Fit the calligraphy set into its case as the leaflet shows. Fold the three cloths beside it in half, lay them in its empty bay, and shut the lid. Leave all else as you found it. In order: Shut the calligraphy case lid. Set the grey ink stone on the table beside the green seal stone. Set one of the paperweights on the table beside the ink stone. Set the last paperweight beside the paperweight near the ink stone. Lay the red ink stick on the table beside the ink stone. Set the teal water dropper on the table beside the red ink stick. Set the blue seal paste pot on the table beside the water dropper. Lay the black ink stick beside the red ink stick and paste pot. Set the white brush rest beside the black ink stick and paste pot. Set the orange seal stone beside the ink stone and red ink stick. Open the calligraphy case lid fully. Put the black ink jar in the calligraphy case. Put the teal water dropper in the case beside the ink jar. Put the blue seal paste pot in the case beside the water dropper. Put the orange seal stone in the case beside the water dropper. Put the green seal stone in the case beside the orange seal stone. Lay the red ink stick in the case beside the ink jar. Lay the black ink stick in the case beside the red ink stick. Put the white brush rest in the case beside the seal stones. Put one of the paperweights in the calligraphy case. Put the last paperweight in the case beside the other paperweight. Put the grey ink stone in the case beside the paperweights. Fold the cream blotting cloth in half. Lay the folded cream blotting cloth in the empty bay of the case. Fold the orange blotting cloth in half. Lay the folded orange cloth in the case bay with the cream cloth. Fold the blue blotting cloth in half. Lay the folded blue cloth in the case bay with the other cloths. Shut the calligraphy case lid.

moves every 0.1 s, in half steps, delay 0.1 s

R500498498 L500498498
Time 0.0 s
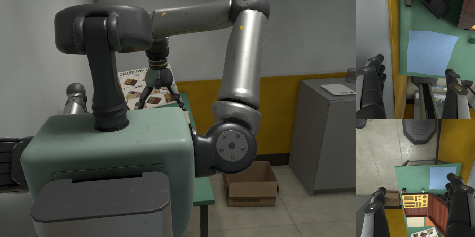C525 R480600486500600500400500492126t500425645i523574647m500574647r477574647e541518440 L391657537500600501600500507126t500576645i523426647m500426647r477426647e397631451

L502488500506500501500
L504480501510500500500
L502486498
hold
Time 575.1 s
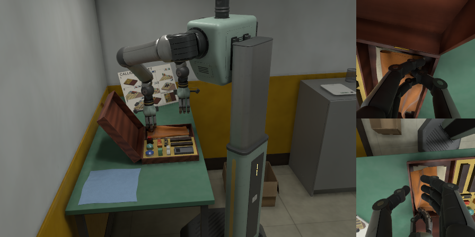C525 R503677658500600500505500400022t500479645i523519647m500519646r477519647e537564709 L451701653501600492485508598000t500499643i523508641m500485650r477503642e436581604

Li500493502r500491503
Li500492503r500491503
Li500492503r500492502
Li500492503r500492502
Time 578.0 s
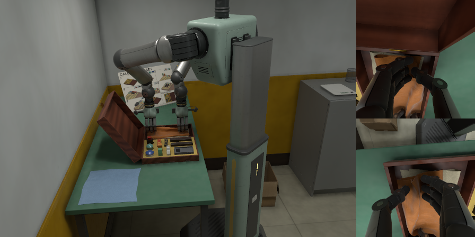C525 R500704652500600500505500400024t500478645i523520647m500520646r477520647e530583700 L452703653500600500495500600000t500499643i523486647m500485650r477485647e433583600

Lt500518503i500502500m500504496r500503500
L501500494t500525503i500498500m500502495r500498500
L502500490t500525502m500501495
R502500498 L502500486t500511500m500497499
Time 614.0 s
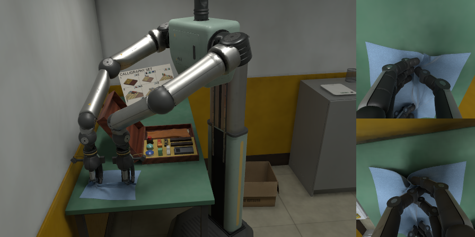C525 R395709533500600498500502600000t500509639i523499643m500520646r477491642e417589588 L432707530500600500501500400000t500506645i523498644m500491648r477486647e481595493

Li500491502
Li500491502
hold
hold
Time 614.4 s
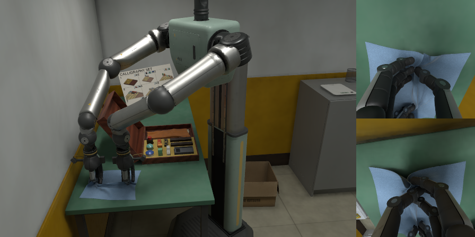C525 R395709533500600498500502600000t500509639i523499642m500520646r477491642e417589588 L432707530500600500501500400000t500506645i523487646m500491648r477486647e481595493

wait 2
Ri500509503r500505500
hold
Ri500509503r500505500
Ri500509503r500507502
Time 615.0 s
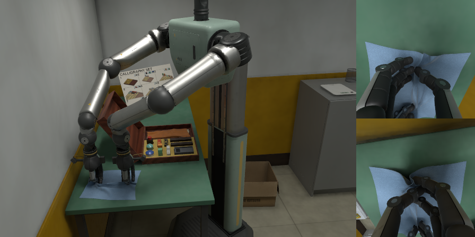C525 R395709533500600498500502600000t500510639i523504644m500520646r477494642e417589588 L432707530500600500501500400000t500506645i523486647m500491648r477486647e481595493

Ri500508502r500508502
Rr500508502
Rr500508502
Rr500509502
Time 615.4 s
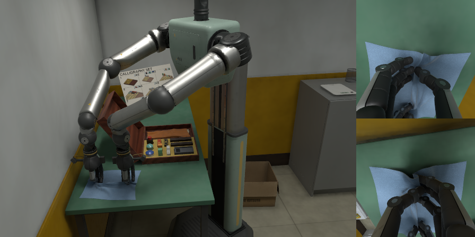C525 R395709533500600498500502600000t500510639i523512646m500520646r477502644e417589588 L432707530500600500501500400000t500506645i523486647m500491648r477486647e481595493

Rr500509502
Rr500508502
hold
hold
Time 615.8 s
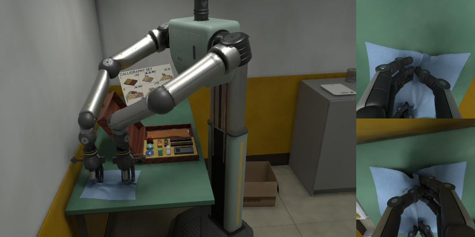C525 R395709532500600498500502600000t500510638i523513646m500521646r477512646e417589588 L432707530500600500501500400000t500506645i523486647m500491648r477486647e481595493

R502496502 L504498501
R502494502 L504496501
R502488500 L502492500
R504484501 L502486500
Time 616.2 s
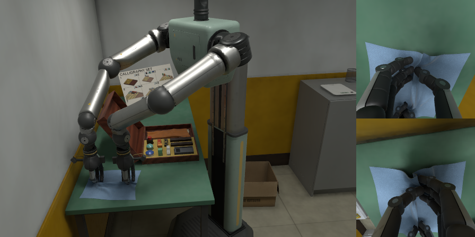C525 R395708533500600498500502600000t500509639i523514646m500521646r477514647e417589589 L432707530500600500501500400000t500506645i523486647m500491648r477486647e481595493

R504480501 L502482502
R504476499m500489497 L502480502
R504474501 L502478500
R504476501 L502478500
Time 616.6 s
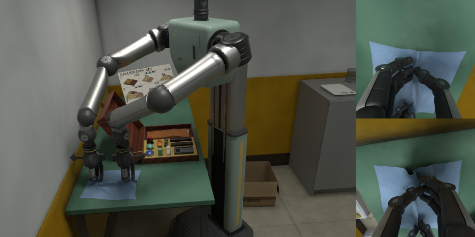C525 R395704532500600498500502600000t500510639i523514646m500521646r477515647e415585590 L432703530500600500501500400000t500504644i523486647m500490649r477486647e481592491

R502476500 L502478502
R504478501 L504480501
R504486503 L504486501
L502494500500498500500
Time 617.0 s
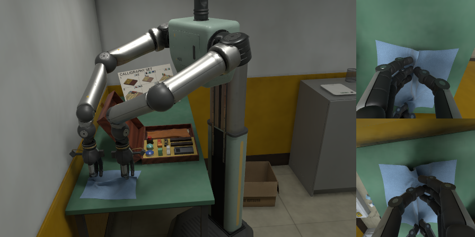C525 R395700532500600498500502600000t500510639i523514646m500521646r477515647e413583591 L432699530500600500501500400000t500504644i523486647m500490649r477486647e481590490

hold
R502498500
hold
Rt500491503i500496500m500490500r500495500
Rt500476506i500499500m500493500r500499500
